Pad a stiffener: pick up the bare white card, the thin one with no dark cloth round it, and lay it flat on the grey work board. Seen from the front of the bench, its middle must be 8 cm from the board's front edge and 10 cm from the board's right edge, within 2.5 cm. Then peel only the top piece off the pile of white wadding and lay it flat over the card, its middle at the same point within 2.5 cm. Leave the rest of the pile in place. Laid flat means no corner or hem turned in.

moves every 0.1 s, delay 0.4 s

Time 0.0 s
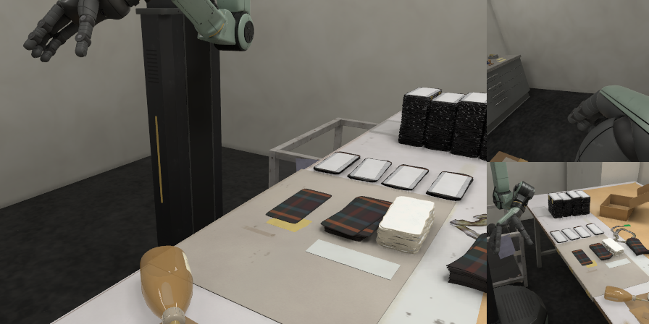C519 R410519469465573441413499550115t519487648i527625649m505626650r484626645e492517561

hold
R500503500
R500510500e500509500
R500518500e500518500
R500521500e500522500
R500518500e500521499
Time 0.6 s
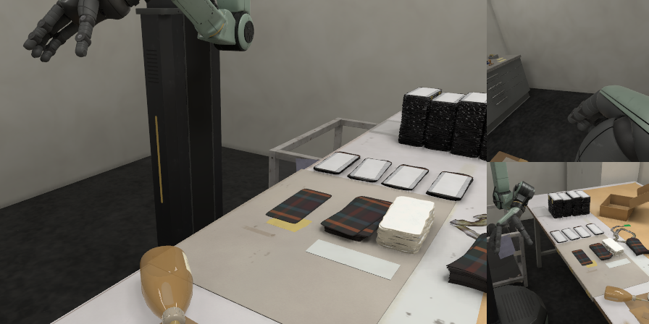C519 R410519469465573441413499550115t519487648i527625649m505626650r484626645e492517561

R500512501e500515499
hold
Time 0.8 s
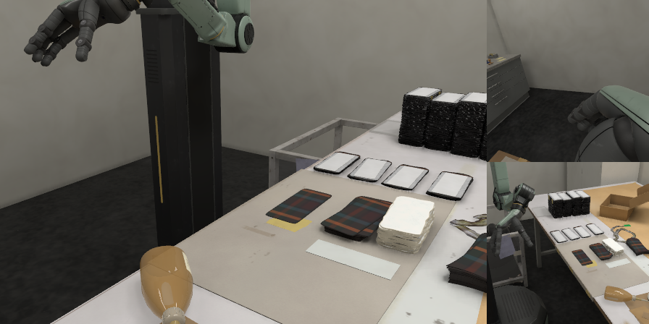C519 R410524469465573441413499550115t519487648i527625649m505626650r484626645e493521561

R500500500
hold
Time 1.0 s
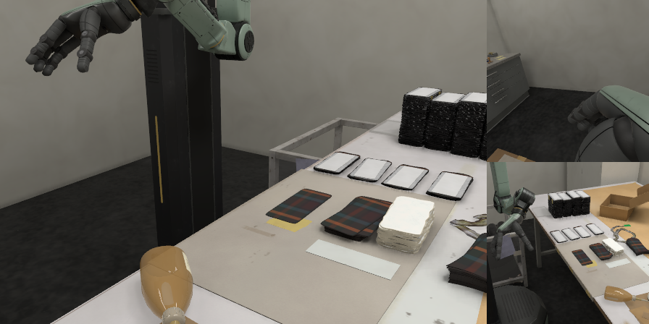C519 R410528469465573441413499550115t519487648i527625649m505626650r484626645e492525561

hold
hold
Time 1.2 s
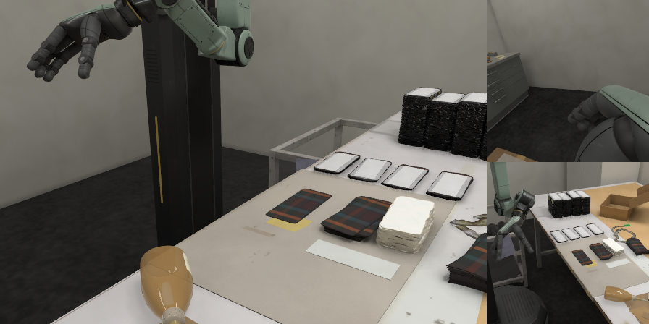C519 R410529469465573441413499550115t519487648i527625649m505626650r484626645e492527561

Ri499500500m500496500
Ri497500500m500472496r500482501
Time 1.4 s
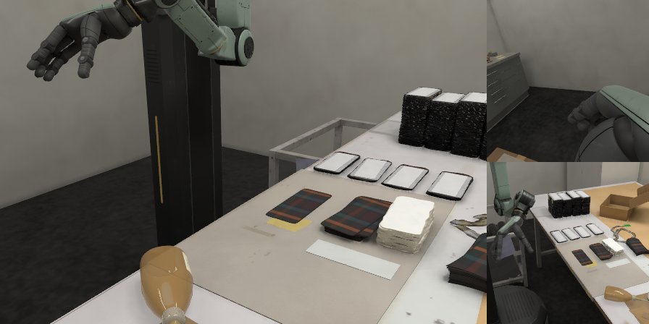C519 R410529469465573441413499550115t519487648i527625649m505626650r484626645e492527561

Ri494500500m501440475r500449490
Ri494500499m502439453r502427457
Rm502462450r503446438
Rm502486470r502478449
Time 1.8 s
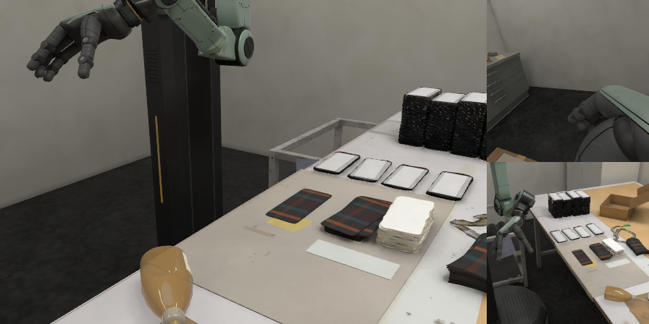C519 R410529469465573441413499550115t519487648i527625649m505622650r484625646e492527561

Rm501497490
Rm500499494
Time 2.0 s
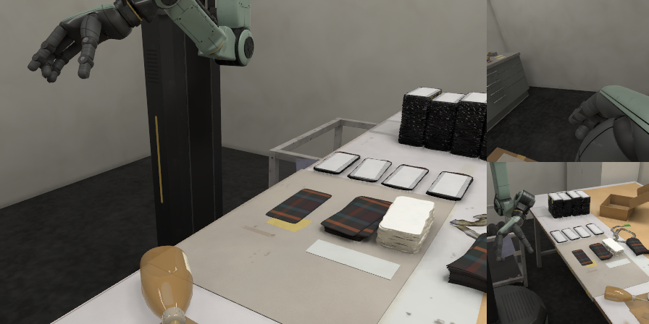C519 R410529469465573441413499550095t519487648i523624649m506577635r484587641e492527561

Rt500501500i499500500r500500498
R505502497501498500500t500504501i499497500m500499496
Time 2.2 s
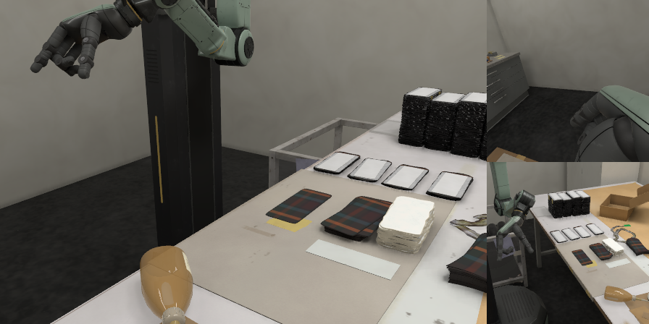C519 R410529469465573441413499550082t519487647i520621650m507555599r486548593e492527561

R512504494502496499500t500507501i500494500
R520507490503494498500t500509501i500491500
